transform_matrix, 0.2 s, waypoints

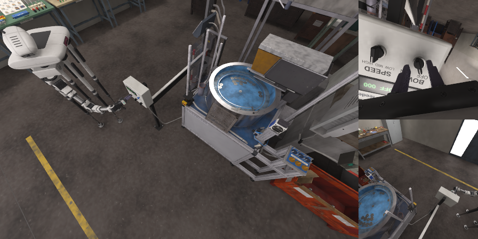R 421 641 39, -57 82 -1, -70 -49 -51, 36. Base. Camera 1489 970 1235, -46 11 -88, 25 97 -1
matrix: 0.420 -0.704 -0.572 0.421 0.288 -0.495 0.820 0.641 -0.861 -0.509 -0.005 0.039; gripper: 0.036
base: 0.000 0.000 0.000

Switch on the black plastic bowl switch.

matrix: 0.420 -0.705 -0.572 0.422 0.288 -0.494 0.820 0.641 -0.861 -0.509 -0.005 0.039; gripper: 0.000
